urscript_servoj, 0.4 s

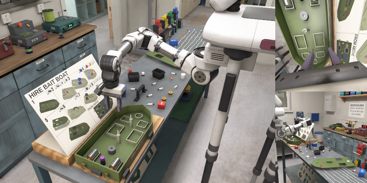R joints 11 108 -83 108 -71 91 1, 565 328 157, 0 -1 -100, 99 11 0, 47. Torso joints 632. Base. Camera 76 1023 790, 39 -74 -55, -89 -45 -2
servoj([0.1949, 1.8833, -1.4570, 1.8850, -1.2381, 1.5844, 0.0240])
rq_move(147)
set_torso([0.632])
set_base([0.000, 0.000, 0.0000])

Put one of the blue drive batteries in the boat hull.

servoj([0.4829, 1.8571, -1.3352, 1.9351, -1.2132, 1.6894, -0.3003])
rq_move(108)
set_base([0.000, 0.000, 0.0001])
